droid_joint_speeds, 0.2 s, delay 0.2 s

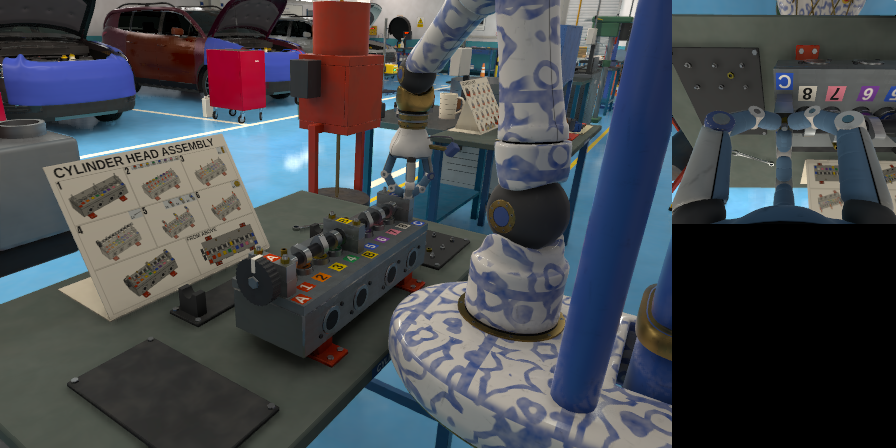R joints 27 7 -9 121 2 52 -97, 350 -205 179, 0 0 -100, 50 87 0, 10, tips 0 -12 133, 12 7 133, -11 6 134. Torso joints 510. Base. Camera -86 712 507, 52 -77 -37, -82 -57 2

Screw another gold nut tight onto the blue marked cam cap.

[-0.02, 0.00, -0.02, 0.00, 0.00, 0.00, 0.21, 1.00, 0.000, 0.042, -0.033, -0.055, -0.032, -0.052, 0.055, -0.030, -0.053, 0.000, 0.000, 0.000, 0.00]
